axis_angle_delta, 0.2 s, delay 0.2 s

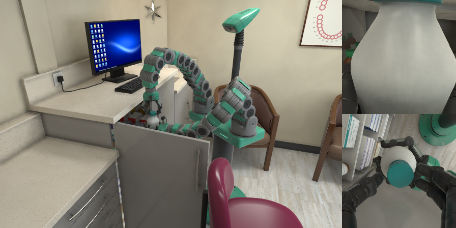R 631 3 1067, -11 -14 -98, -87 49 3, 46, tips 0 -32 146, 12 32 147, -12 31 147. L 649 -40 973, 55 -83 1, -83 -55 4, 23, tips 0 26 143, 12 -13 144, -12 -13 144. Camera 1219 1160 1641, -48 -77 -41, -85 53 0

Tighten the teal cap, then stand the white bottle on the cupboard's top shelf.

right position: -0.3 -0.1 -0.1; rotation: 0.55 -0.37 0.75 13.4; gripper: 4.6; thumb: 0.0 0.0 0.0; index: 0.0 -0.1 0.0; middle: 0.0 0.1 0.0
left position: 0.3 0.3 0.0; rotation: 0.82 -0.57 -0.01 2.7; gripper: 0.8; thumb: 0.0 -1.6 -0.5; index: 0.0 1.0 -0.3; middle: 0.0 0.9 -0.3
